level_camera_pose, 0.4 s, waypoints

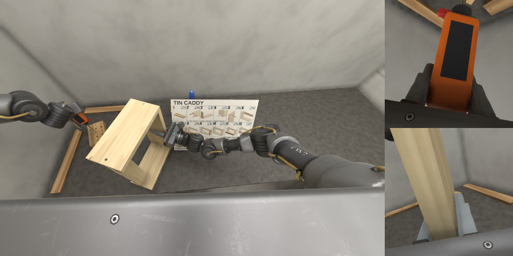R -185 581 353, -95 -6 31, 31 1 95, 18. L -578 533 428, -47 64 61, -80 0 -60, 42. Base. Camera 764, 0 85 53, 100 0 0
R454645338405494531531501595018 L356633357453564561420500440042 B500500500

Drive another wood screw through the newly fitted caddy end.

R454645338405494531531504595000 L358620357457564564417500444032
